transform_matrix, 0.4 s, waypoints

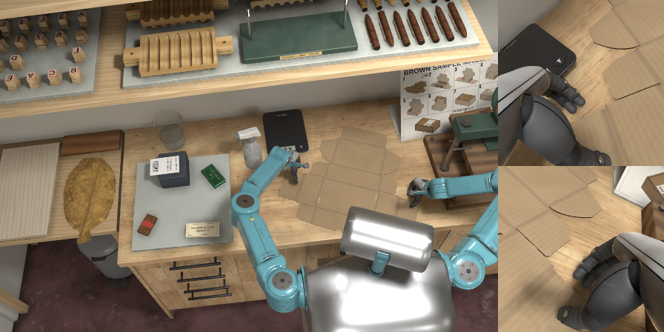R 444 -283 21, -15 25 -96, 96 -21 -21, 39, tips 15 20 124, 21 74 125, 4 73 124. L 613 122 24, -24 -16 -96, -96 20 20, 69, tips 15 -5 124, 21 -89 126, 4 -88 124. Base. Camera -374 266 1676, 54 2 -84, -9 -99 -8
right matrix: 0.250 0.956 -0.152 0.444 0.946 -0.208 0.249 -0.283 0.207 -0.206 -0.956 0.021; gripper: 0.039; thumb: 0.015 0.020 0.124; index: 0.021 0.074 0.125; middle: 0.004 0.073 0.124
left matrix: -0.163 -0.957 -0.239 0.613 -0.966 0.204 -0.161 0.122 0.203 0.204 -0.958 0.024; gripper: 0.069; thumb: 0.015 -0.005 0.124; index: 0.021 -0.089 0.126; middle: 0.004 -0.088 0.124
base: 0.000 0.000 0.000

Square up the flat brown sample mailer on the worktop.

right matrix: 0.252 0.955 -0.157 0.443 0.945 -0.208 0.250 -0.283 0.206 -0.212 -0.955 0.022; gripper: 0.040; thumb: 0.015 0.019 0.125; middle: 0.004 0.075 0.125
left matrix: -0.162 -0.956 -0.245 0.613 -0.966 0.205 -0.159 0.122 0.202 0.211 -0.956 0.025; gripper: 0.071; thumb: 0.015 -0.004 0.124; index: 0.021 -0.090 0.126; middle: 0.005 -0.090 0.126
